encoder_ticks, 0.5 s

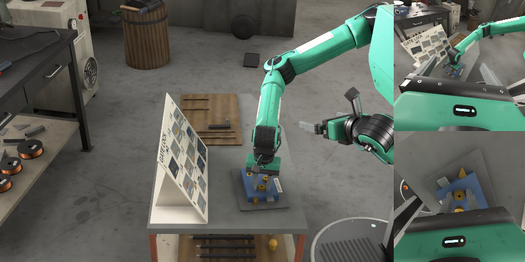R joints 64 5 -88 73 -115 82 1, 581 71 53, 0 0 -100, 93 -37 0, 34. L joints 23 57 4 118 117 -74 141, 498 285 449, 25 -89 -37, -97 -26 -4, 110. Torso joints 733. Base. Camera 996 1310 1152, -13 -82 -56, -99 16 -1
2778,2108,1050,2882,745,2985,2058,34,2306,2702,2093,3391,3382,1205,3652,110,733,0,0,2048

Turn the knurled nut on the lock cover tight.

2830,2106,972,2884,811,2935,1339,34,2306,2702,2093,3391,3383,1205,3652,110,733,0,0,2048
